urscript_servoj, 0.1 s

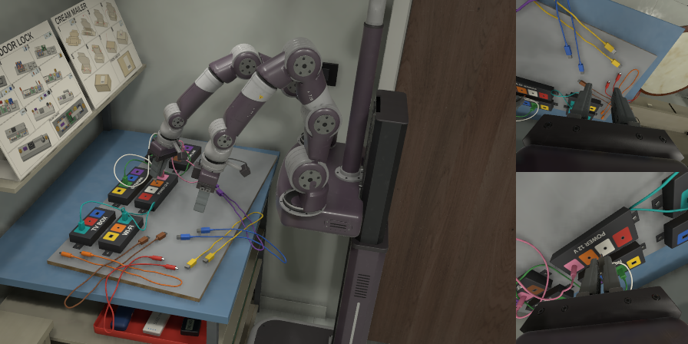R joints -22 41 15 80 -13 27 59, 562 -8 107, 30 1 -95, 41 90 14, 12. L joints 17 -8 19 134 8 22 -19, 333 262 203, 24 2 -97, -10 100 0, 36. Torso joints 752. Base. Camera -19 1512 1074, 14 -85 -51, -98 -19 6
servoj([-0.3888, 0.7238, 0.2639, 1.3969, -0.2281, 0.4735, 1.0269]) # right
rq_move(223) # right
servoj([0.3001, -0.1334, 0.3314, 2.3303, 0.1382, 0.3773, -0.3256]) # left
rq_move(156) # left
set_torso([0.752])
set_base([0.000, 0.000, 0.0000])

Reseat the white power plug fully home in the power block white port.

servoj([-0.4364, 0.6720, 0.3341, 1.4232, -0.5546, 0.4027, 1.2530]) # right
rq_move(233) # right
servoj([0.3003, -0.1337, 0.3316, 2.3306, 0.1397, 0.3769, -0.3271]) # left
